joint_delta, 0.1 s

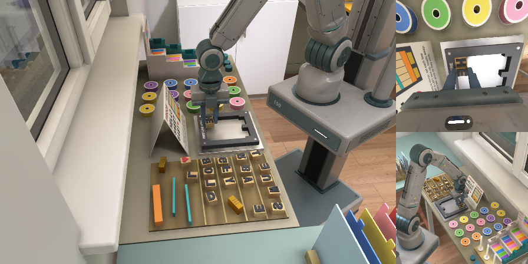R joints -5 24 -19 123 14 35 -87, 465 -76 40, 0 0 -100, -90 44 0, 27. Torso joints 453. Base. Camera 883 545 633, -39 -65 -65, -85 53 -2

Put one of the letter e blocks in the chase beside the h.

R506506504504504490494492 B500500500
